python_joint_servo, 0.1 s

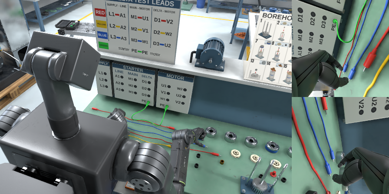R joints 6 13 -4 103 -21 -61 -8, 544 -338 40, 18 -62 -76, 98 13 13, 11, tips 13 23 104, 13 56 105, 6 37 62, -9 34 56, -18 32 50. L joints 13 0 -30 98 -40 -77 15, 536 118 41, 19 53 -83, -98 9 -17, 11, tips 13 -22 104, 13 -56 106, 6 -37 62, -8 -34 56, -17 -33 50. Torso joints 802. Base. Camera -260 -311 889, 75 25 -61, 33 -94 2
right.servo_j([0.108, 0.226, -0.063, 1.804, -0.366, -1.069, -0.144])
right.gripper.move(0.011)
right.move_thumb(0.013, 0.023, 0.104)
right.move_index(0.013, 0.056, 0.105)
right.move_middle(0.006, 0.037, 0.062)
right.move_ring(-0.009, 0.034, 0.056)
right.move_little(-0.018, 0.032, 0.050)
left.servo_j([0.227, -0.007, -0.531, 1.717, -0.695, -1.351, 0.265])
left.gripper.move(0.011)
left.move_thumb(0.013, -0.022, 0.104)
left.move_index(0.013, -0.056, 0.106)
left.move_middle(0.006, -0.037, 0.062)
left.move_ring(-0.008, -0.034, 0.056)
left.move_little(-0.017, -0.033, 0.050)
torso.move(0.802)
base.move(0.000, 0.000, 0.000)

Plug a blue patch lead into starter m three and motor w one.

right.servo_j([0.181, 0.191, -0.099, 1.723, -0.467, -1.164, -0.068])
right.move_thumb(0.012, 0.023, 0.104)
left.servo_j([0.280, -0.074, -0.510, 1.611, -0.752, -1.422, 0.306])
left.move_index(0.013, -0.056, 0.105)
